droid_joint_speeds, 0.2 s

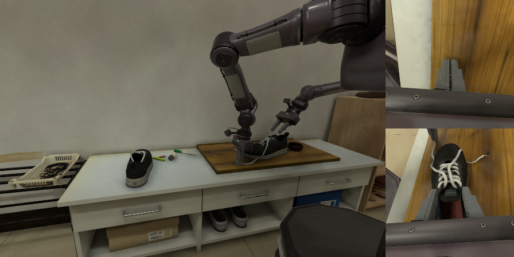R joints 60 30 -82 72 -52 23 -154, 498 6 556, -14 75 -64, 98 18 0, 40. L joints 77 47 -123 95 -52 -17 47, 396 282 436, 0 10 -99, 100 0 0, 1. Torso joints 470. Base. Camera -331 704 808, 94 -25 -25, -25 -97 2

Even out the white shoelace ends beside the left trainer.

[0.00, 0.00, 0.00, 0.00, 0.00, 0.00, 0.00, 0.64, -0.01, -0.01, 0.00, -0.02, 0.01, 0.00, -0.01, 0.87, 0.000, 0.000, 0.000, 0.00]
